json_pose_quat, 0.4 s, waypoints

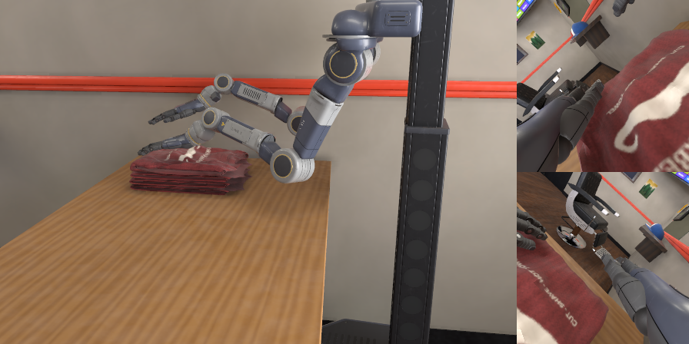R 694 -157 931, 24 10 -97, 89 37 26, 30, tips 56 104 75, 27 143 97, 4 154 102, -18 144 98, -39 123 85. L 642 40 866, 29 -2 -96, -95 7 -29, 29, tips 56 -104 75, 27 -143 97, 5 -153 102, -18 -145 98, -40 -122 85. Base. Camera -41 1492 1309, 25 -93 -28, -97 -26 0
{"right": {"position": [0.694, -0.157, 0.931], "rotation": [0.071, 0.550, 0.825, 0.110], "gripper": 0.030, "thumb": [0.056, 0.104, 0.075], "index": [0.027, 0.143, 0.097], "middle": [0.004, 0.154, 0.102], "ring": [-0.018, 0.144, 0.098], "little": [-0.039, 0.123, 0.085]}, "left": {"position": [0.642, 0.040, 0.866], "rotation": [0.101, -0.674, 0.724, -0.106], "gripper": 0.029, "thumb": [0.056, -0.104, 0.075], "index": [0.027, -0.143, 0.097], "middle": [0.005, -0.153, 0.102], "ring": [-0.018, -0.145, 0.098], "little": [-0.040, -0.122, 0.085]}, "base": [0.000, 0.000, 0.000]}

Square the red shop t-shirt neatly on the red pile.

{"right": {"middle": [0.004, 0.153, 0.102], "little": [-0.040, 0.123, 0.084]}, "left": {"position": [0.646, 0.041, 0.831], "rotation": [0.102, -0.674, 0.723, -0.108], "thumb": [0.056, -0.103, 0.076], "little": [-0.040, -0.123, 0.086]}}
